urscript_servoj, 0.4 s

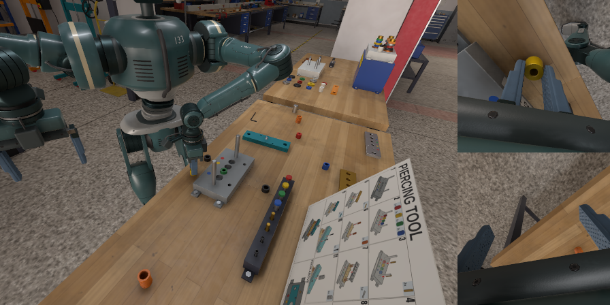R joints -20 108 24 125 106 -84 40, 340 -344 206, -1 -1 -100, -1 100 -1, 110. L joints 95 11 -118 115 -97 63 -1, 312 7 25, 0 -1 -100, -97 26 0, 23. Torso joints 436. Base. Camera 853 -228 549, -65 46 -61, 54 84 6
servoj([-0.3415, 1.8807, 0.4247, 2.1736, 1.8488, -1.4696, 0.6970]) # right
rq_move(0) # right
servoj([1.6656, 0.1958, -2.0612, 2.0045, -1.6907, 1.0971, -0.0199]) # left
rq_move(202) # left
set_torso([0.436])
set_base([0.000, 0.000, 0.0000])

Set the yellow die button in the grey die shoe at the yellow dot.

servoj([1.7067, 0.2220, -2.0238, 2.0360, -1.6434, 1.1268, 0.0093]) # left
rq_move(226) # left
set_base([0.000, 0.000, 0.0001])
